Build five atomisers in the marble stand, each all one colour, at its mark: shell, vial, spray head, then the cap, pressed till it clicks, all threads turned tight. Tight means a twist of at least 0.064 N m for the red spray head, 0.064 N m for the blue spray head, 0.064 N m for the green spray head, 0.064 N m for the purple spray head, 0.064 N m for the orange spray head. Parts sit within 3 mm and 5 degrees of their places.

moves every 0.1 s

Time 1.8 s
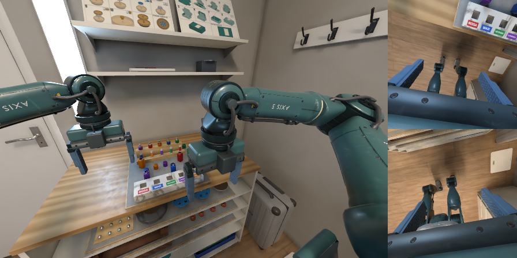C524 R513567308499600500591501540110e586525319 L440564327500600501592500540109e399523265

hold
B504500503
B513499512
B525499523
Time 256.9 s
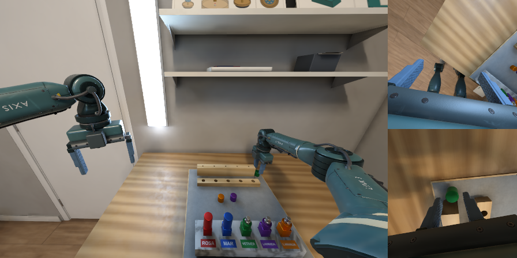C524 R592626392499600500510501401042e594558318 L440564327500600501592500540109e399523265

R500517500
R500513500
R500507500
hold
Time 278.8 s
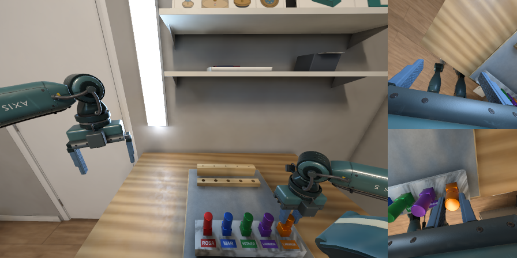C524 R577610315500600500600500497027e628544261 L440564327500600501592500540109e399523265

R500500500500500500507
hold
hold
R500497500
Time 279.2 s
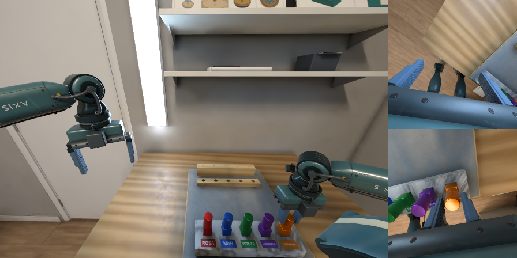C524 R577610315500600500600500497034e628544261 L440564327500600501592500540109e399523265

R500492500
R500488500
R500485500
R500488500
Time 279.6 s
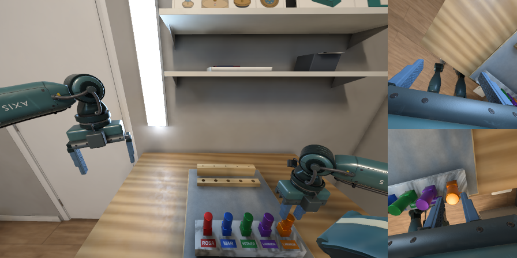C524 R577605315500600501600500497034e628544261 L440564327500600501592500540109e399523265

R500495500
R500499500
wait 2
R500500500500500500466
hold
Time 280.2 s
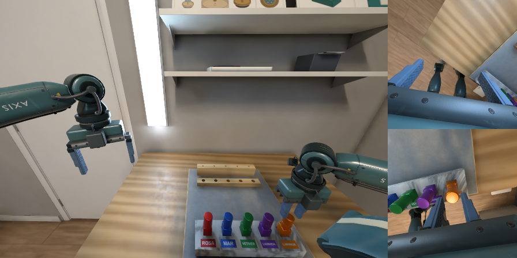C524 R577604315500600500600500498034e628544260 L440564327500600501592500540109e399523265

hold
hold
hold
hold
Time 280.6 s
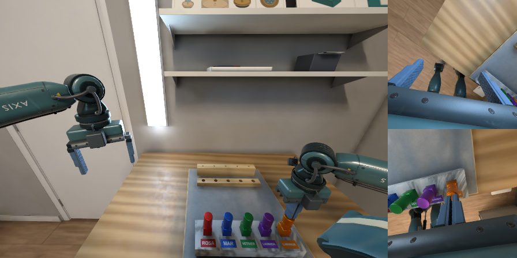C524 R577604315500600500600500498003e628544260 L440564327500600501592500540109e399523265

hold
hold
R500502500
R500505500
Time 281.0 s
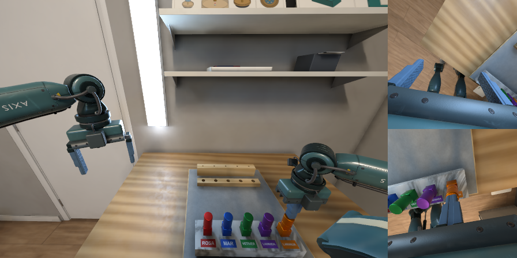C524 R577605315500600500600500498000e628544261 L440564327500600501592500540109e399523265

R500507499
R500507500
R500508500
R500510500
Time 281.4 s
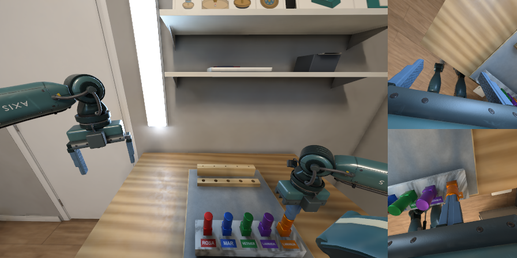C524 R577606316500600501600500497000e628544261 L440564327500600501592500540109e399523265

R500513500
R500514500
R500515499
hold
R500512500
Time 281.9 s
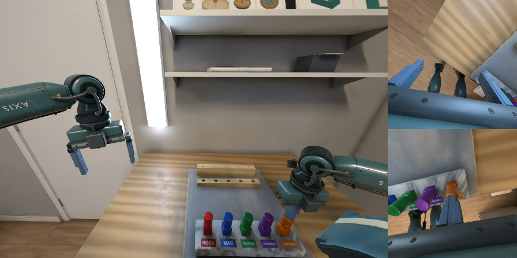C524 R577606316500600502600500497000e628544261 L440564327500600501592499540109e399523265

R500506500
R500501500
R500497500
R500495500e501504498
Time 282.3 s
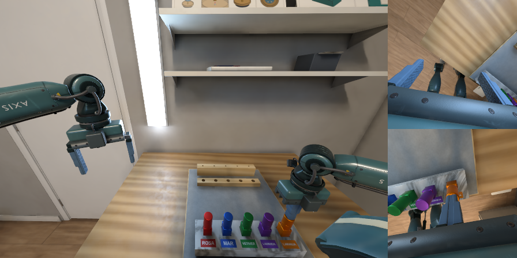C524 R577605315500600500600500498000e628544261 L440564327500600501592500540109e399523264

Re501504498
hold
hold
hold
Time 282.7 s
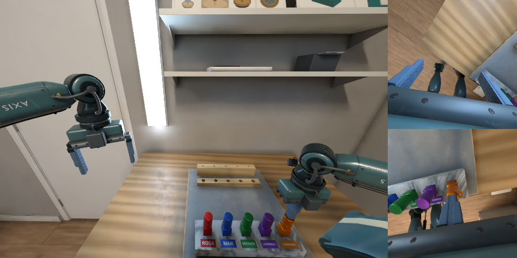C524 R577604315500600500600500498000e628545260 L440564327500600501592500540109e399523265

R500490501500500500540
R500480503500500500540
R500473512500500500540
R500471521500500500540
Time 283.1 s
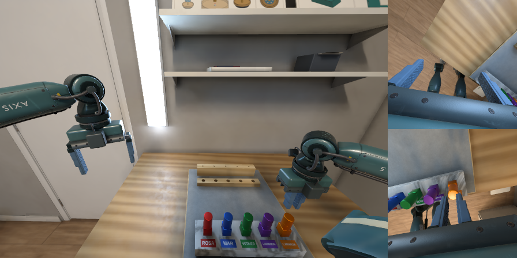C524 R577595319500600501600500498021e628545263 L440564327500600501592500540109e399523265

R500478529500500500540
R500488532500500500535
R500495527
R501499519
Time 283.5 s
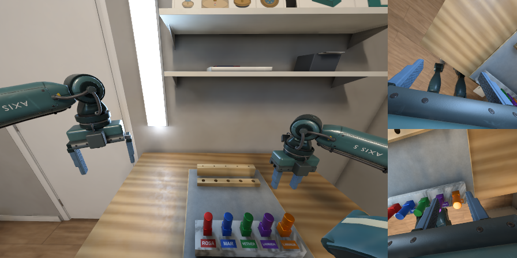C524 R577590331499600500600501498057e626546274 L440564327500600501592500540109e399523264

R501500510
hold
hold
hold
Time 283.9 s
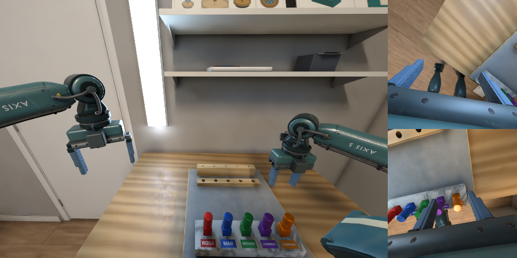C524 R577590333499600500600501498060e625546276 L440564327500600501592500540109e399523265

hold
hold
hold
hold
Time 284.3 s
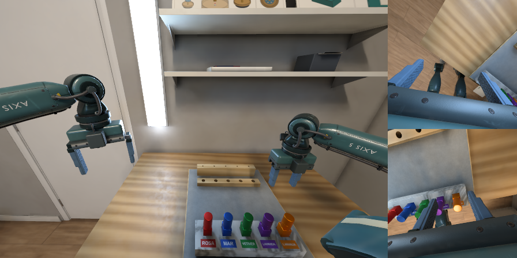C524 R577590333499600500600501498060e625546276 L440564327500600501592500540109e399523265

done
